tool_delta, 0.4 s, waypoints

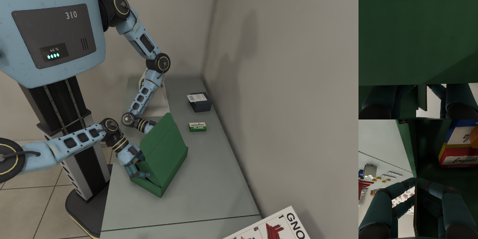R -72 608 378, 68 64 -36, 49 -4 87, 0, tips 19 -9 128, 19 3 126, -19 6 127, -19 -7 127. L 19 608 563, 93 12 -35, 35 4 94, 2, tips 19 17 130, 19 -1 128, -19 -1 128, -19 15 130. Base. Camera 1524, 5 66 75, 100 -8 0

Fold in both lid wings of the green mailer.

R502500501500500499500t500519489i500471476m500472479r500535469 L500500500500499500498t499481491i500523484m500525482r500471483 B500500500
